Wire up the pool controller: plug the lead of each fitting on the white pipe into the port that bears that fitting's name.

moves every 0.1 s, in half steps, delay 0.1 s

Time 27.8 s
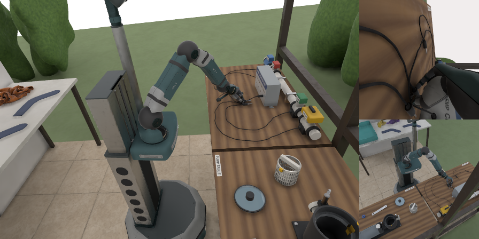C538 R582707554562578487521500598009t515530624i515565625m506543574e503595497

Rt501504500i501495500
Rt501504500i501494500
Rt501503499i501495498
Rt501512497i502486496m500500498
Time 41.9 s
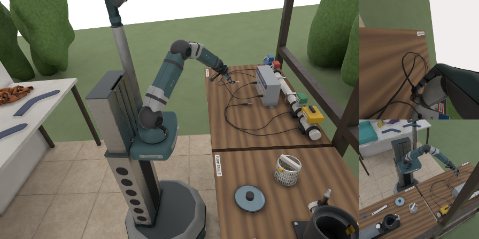C538 R570691589559581495501506600004t515533624i516559625m506544566e495596506

R557494419486506500500
R557500421486506500500
R559510427488506500500m500501499
R559524435488506502500
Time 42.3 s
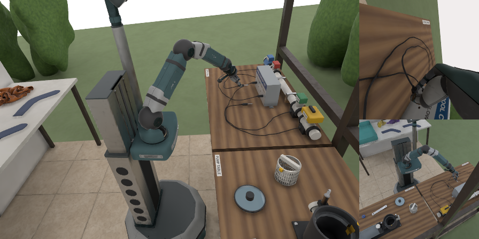C538 R583690571558580484505516599004t515533624i516559625m506544564e498594500

R555532457490504502500
R548532481
R536520495498502500500
R524508498500502500500
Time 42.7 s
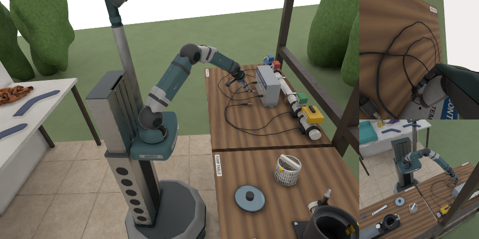C538 R593697564557579477508522597004t515533624i516559625m506545563e505599500

hold
hold
R500496500
hold
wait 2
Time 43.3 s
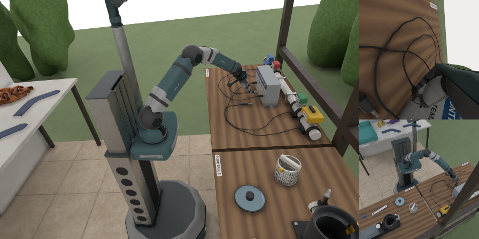C538 R596697564557579477509522597004t515533624i516559625m506545563e507602500

hold
R502498500
R504498500
R506498500500500498500
hold
R506496500
